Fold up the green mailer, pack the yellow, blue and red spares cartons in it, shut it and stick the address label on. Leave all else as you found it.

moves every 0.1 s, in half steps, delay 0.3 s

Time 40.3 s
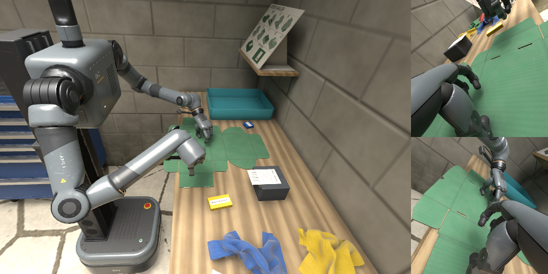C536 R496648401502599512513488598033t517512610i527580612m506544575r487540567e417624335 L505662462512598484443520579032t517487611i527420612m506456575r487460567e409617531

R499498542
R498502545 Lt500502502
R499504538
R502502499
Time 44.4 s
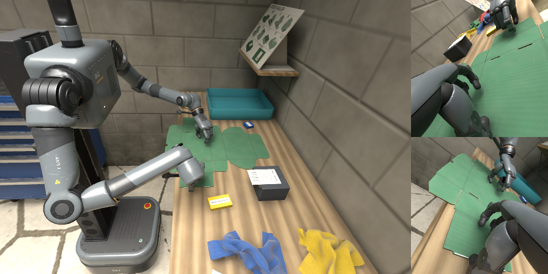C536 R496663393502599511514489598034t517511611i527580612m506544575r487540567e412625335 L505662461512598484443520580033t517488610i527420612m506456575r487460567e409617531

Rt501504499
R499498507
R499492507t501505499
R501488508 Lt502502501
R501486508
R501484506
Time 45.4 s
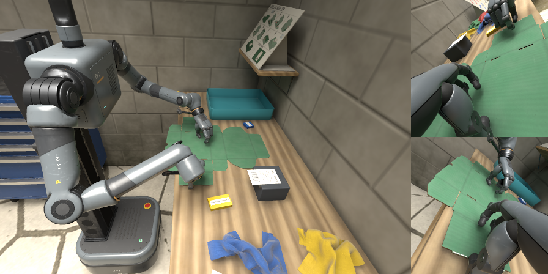C536 R496660394502599512514488598033t517512611i527580612m506544575r487540567e412625335 L506662462512598484443520579033t517488610i527420612m506456575r487460567e409617531

Lt501501502
R499498507
R498492510
R497484512
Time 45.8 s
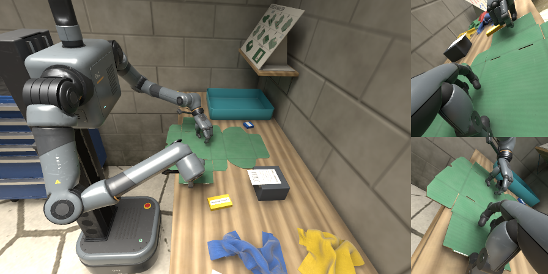C536 R496659394502599512514488598033t517512610i527580612m506544575r487540567e412624334 L506662462512598484443520580033t517488610i527420612m506456575r487460567e409617531

R500482509t500499501
R499484507500502500500t499497501
R500484509
R501482513
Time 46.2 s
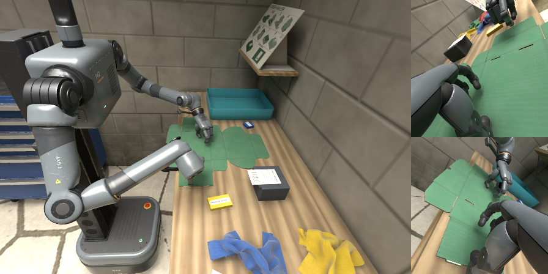C536 R495657396502599512514488598029t518516609i527580612m506544575r487540567e413624334 L506662462512598484443520579033t518488610i527420612m506456575r487460567e409617531

R502476519t500499500
R501474526
R500476529
R499480531
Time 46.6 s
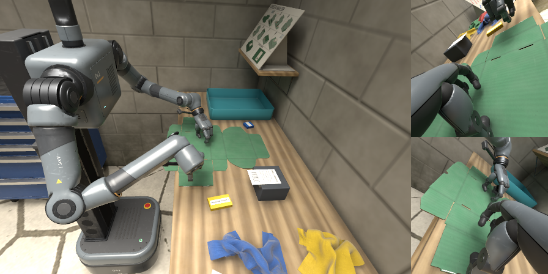C536 R495653398502599512515488598032t517513610i527580612m506544575r487540567e413624334 L506662462512598484443520579033t517488610i527420612m506456575r487460567e409617531

R499484533
R499488538 Lt500500501
R500494539
R499498542
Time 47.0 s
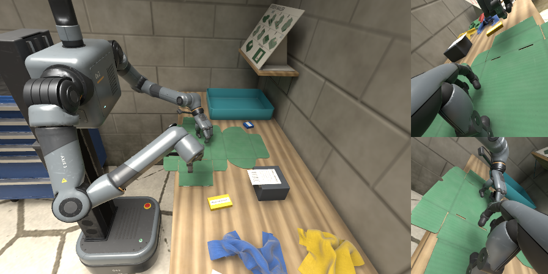C536 R494647405502599512515488598032t517513610i527580612m506544575r487540567e416625336 L506662462512598484443520579033t517488610i527420612m506456575r487460567e409617531

R499502542
R499504538e508510523
R502500499 L498510501
R504492459
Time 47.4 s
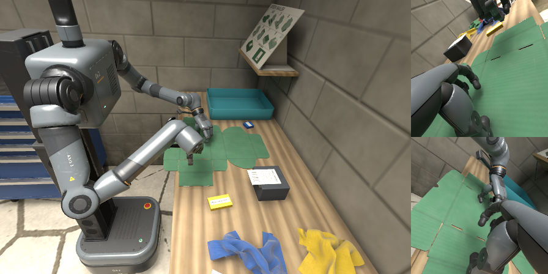C536 R494646413502599512515488598032t517513610i527580612m506544575r487540567e420626339 L506662462512598484443520579033t517488610i527420612m506456575r487460567e409617531

R504472444 L499510498
R504456455
R505468476
R503490492
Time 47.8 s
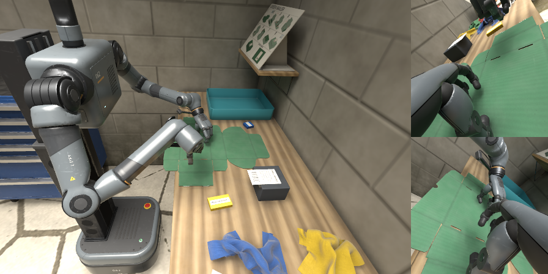C536 R494645411502599512515488598032t517513610i527580612m506544575r487540567e420626340 L505662462512598484443520579032t517487610i527420612m506456575r487460567e409617531

R502500499
hold
R500506496 Lt500501501
R496528476500498500500
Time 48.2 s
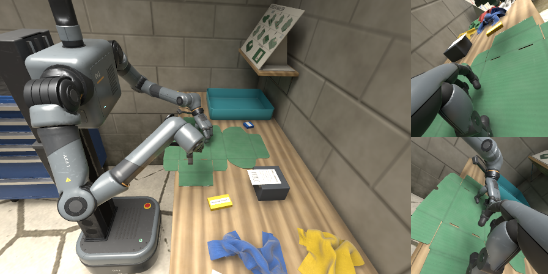C536 R494639406502599512515488598032t517513610i527580612m506544575r487540567e420624336 L505662462512598484443520579032t517487610i527420612m506456575r487460567e409617531

R492552453500496500500 L499512498t500501502
R490564443500496500500
R490568443500496500500 Lt500502502
R493572455e466502498 L499514498
R498574470e476506506
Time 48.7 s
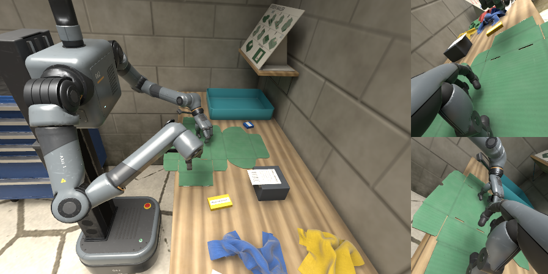C536 R493645401502599512513488598032t517513610i527580612m506544575r487540567e416624334 L505662462512598484443520579032t517487610i527420612m506456575r487460567e409617531

R501552487 Lt501501502
R501524497
hold
hold
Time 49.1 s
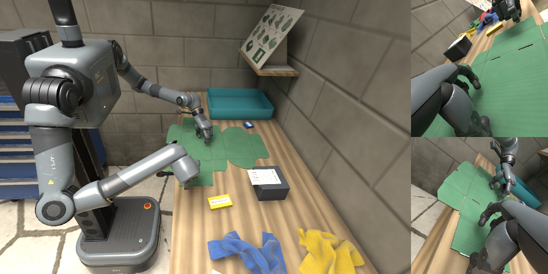C536 R491660391502599513512487599032t517513610i527580612m506544575r487540567e408624333 L505662462512598484443520579033t517488610i527420612m506456575r487460567e409617531

R502502505
R502502510
R501502513t500499501
R501502513
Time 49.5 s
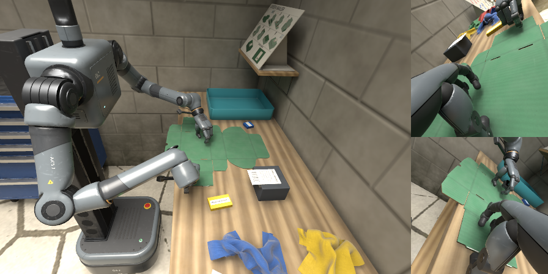C536 R491663391502599512512488599032t517513610i527580612m506544575r487540567e407624333 L505662462512598484443520579033t517488610i527420612m506456575r487460567e409617531

R501502513501500502500
R501502513
R501496513t501501500 L500514500
R500488511t501502500
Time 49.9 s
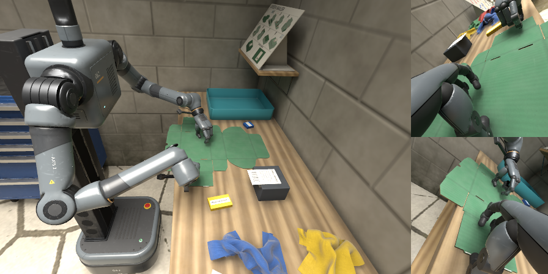C536 R491663393502599512512488599033t517512610i527580612m506544575r487540567e408625334 L505662462512598484443520580033t517488610i527420612m506456575r487460567e409617531

R500482511t501504499
R500478511
R501478513t501505498
R501480513t501505498
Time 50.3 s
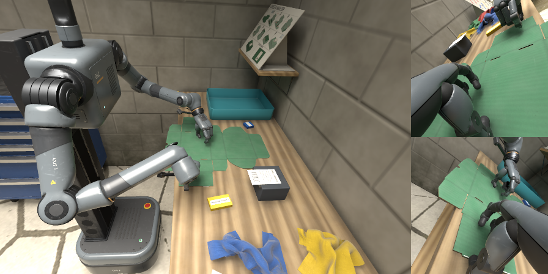C536 R491662394501599512512488599036t517509612i527580612m506544575r487540567e409625334 L506662462512598484443520580033t517488610i527420612m506456575r487460567e409617531

R500480515
R501480517t501506497 Lt501500502
R503480516t500502499
R502480514t500499500
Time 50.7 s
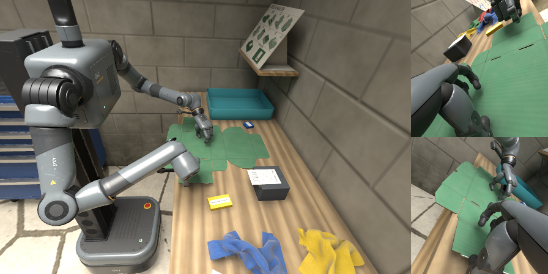C536 R491657394502599512512488599035t517510612i527580612m506544575r487540567e409624334 L506662462512598484443520580033t517488610i527420612m506456575r487460567e409617531

R501478517t499497501 L498514496
R500476524
R500478529
R500482529 Lt500501502
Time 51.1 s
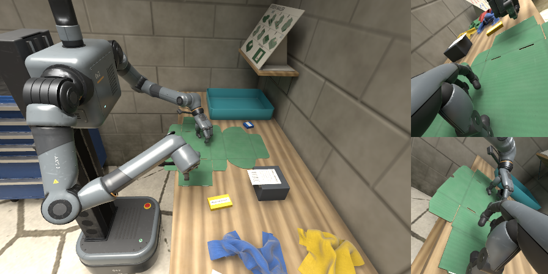C536 R491653398502599512511488599030t518515609i527580612m506544575r487540567e411624334 L506662462512598484443520579032t518487610i527420612m506456575r487460567e409617531

R500486530
R500490535 Lt500502502
R501494537e512510521
R501498541
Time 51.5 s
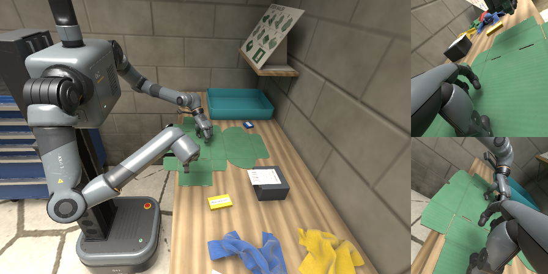C536 R490648404501599512512488599033t517512610i527580612m506544575r487540567e414625335 L506662462512598484443520579032t517487610i527420612m506456575r487460567e409617531

R500502544
R498504536
R503502497
R506492458
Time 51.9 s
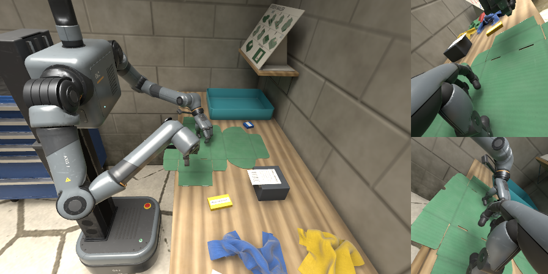C536 R490646412501599512512488599033t517512610i527580612m506544575r487540567e417626339 L506662462512598484443520580033t517488610i527420612m506456575r487460567e409617531

R504472446
R504456455
R504468474 L498514501
R504490494
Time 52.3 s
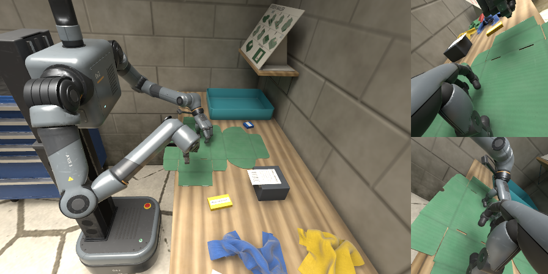C536 R490646412502599512512488599033t517512610i527580612m506544575r487540567e417626339 L506662462512598484443520579033t517488610i527420612m506456575r487460567e409617531

hold
hold
R505518482500514500500 L499516498
R511534465500530500500 Lt501501501
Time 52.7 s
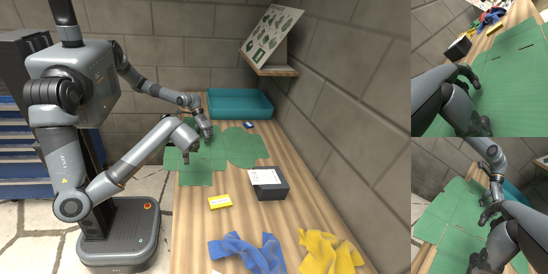C536 R490639406502599512512487599033t517512610i527580612m506544575r487540567e417624336 L506662462512598484443520580033t517487610i527420612m506456575r487460567e409617531

R512542458500538500500 L497518499
R512542458500538500500e442510508 L499518498
R513542459500538500500e445510514 L499520498
R512544462500536500500e449508514 Lt500502502
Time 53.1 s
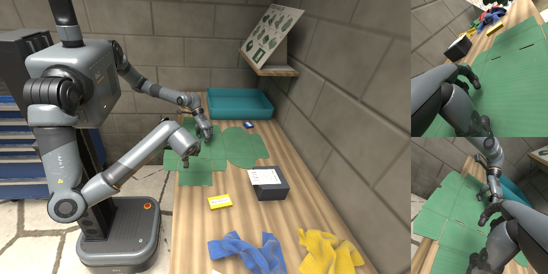C536 R491643402503599512522488597033t517512610i527580612m506544575r487540567e412625335 L506662462512598484443520579032t517487610i527420612m506456575r487460567e409617531

R511562465500528500500e454506514 L498522496
R509574472498520501500
R507554486497512499500 L499522498
R504524498
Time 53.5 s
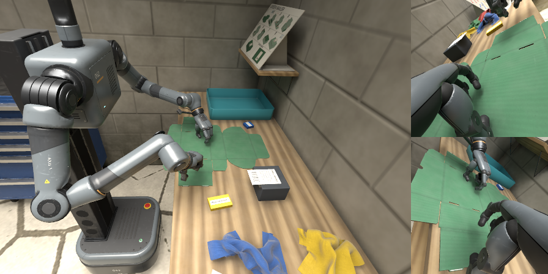C536 R493652393506599511549487586033t517512610i527580612m506544575r487540567e400627337 L506662462512598484443520579032t518487609i527420612m506456575r487460567e409617531

R503510501500500500500
R503508501
R502506505
R502506510
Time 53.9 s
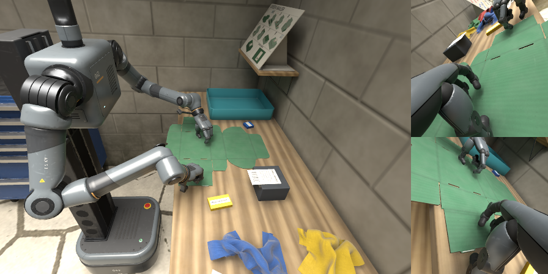C536 R494663390508599510557488581033t517512610i527580612m506544575r487540567e395628340 L506662462512598485443519580032t517487609i527420612m506456575r487460567e409617531

R504504514t501500501
R502504514
R502504514 L497522499
R502506514
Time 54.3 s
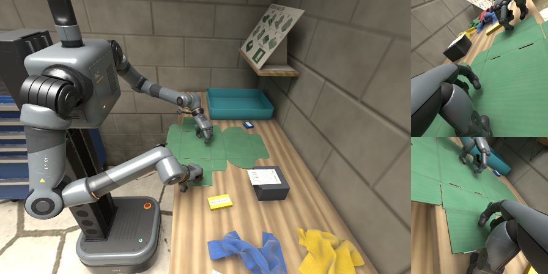C536 R494663390507599510557488581033t516512610i527580612m506544575r487540567e395628340 L506662462512598485443519580032t517487609i527420612m506456575r487460567e409617531

R502506514t502501500
Rt503502500
hold
Rt504503500
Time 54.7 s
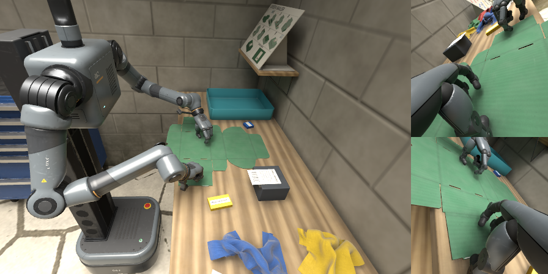C536 R494663392507599509557488581034t515511611i527580612m506544575r487540567e396628341 L505662462512598485443519580032t517487609i527420612m506456575r487460567e409617531

Rt505503500
R502504510507500497500
R500500509512500493500t506504499
R500496511514500492500
R500494511513502494500t506505499 Lt501502502
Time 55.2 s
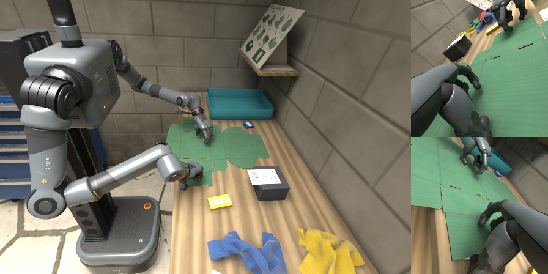C536 R494663392508599509557488581034t515511611i527580612m506544575r487540567e396628341 L505662462512598485443519580032t517487609i527420612m506456575r487460567e409617531

R501490513511502495500
R502490514507500497500t505505498 Lt502501502
R502490514505500498500t505506498
R502490514505500498500
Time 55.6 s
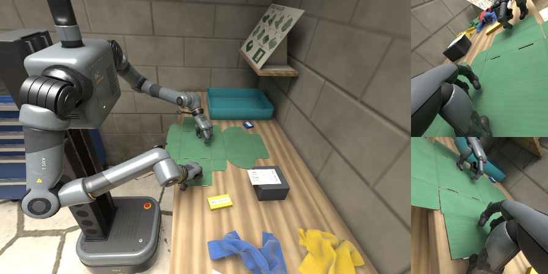C536 R494662392513598517556479580034t517511611i527580612m506544575r487540567e392628340 L505662462512598485443519580033t517487609i527420612m506456575r487460567e409617531

R502494514
R502498514504502500500t505507497 L499522498
hold
Rt505507497
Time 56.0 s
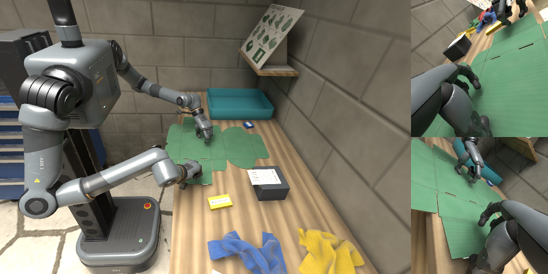C536 R494659392515597520555475580034t517511611i527580612m506544575r487540567e391627340 L506662462512598485443519580033t517487609i527420612m506456575r487460567e409616531

Lt502501502
R503500516501500502500t504507498
R503492521495500504500 Lt503501502
R502484525489500509500
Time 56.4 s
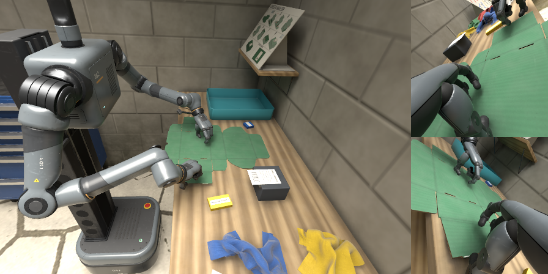C536 R494659392515597520555475579033t517512610i527580612m506544575r487540567e391627340 L506662462512598485443519580033t517487609i527420612m506456575r487460567e409616531

R501482528488498512500
R500484530488496512500t505507499
R499482531491492509500
R498482534493490505500e531504506
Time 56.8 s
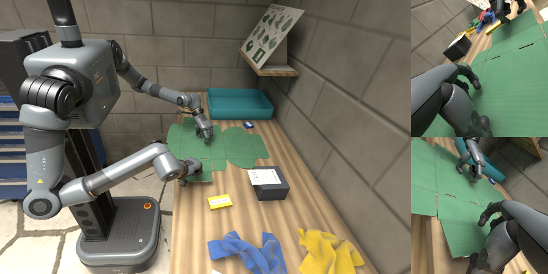C536 R493657393511598514556483581033t517512609i527580612m506544575r487540567e394628340 L506662462512598485443519580033t517487609i527420612m506456575r487460567e409616531

R497482538495488504500
R494480542500484504500 Lt502500502
R493484544502482504500t506506500
R493490544501482502500
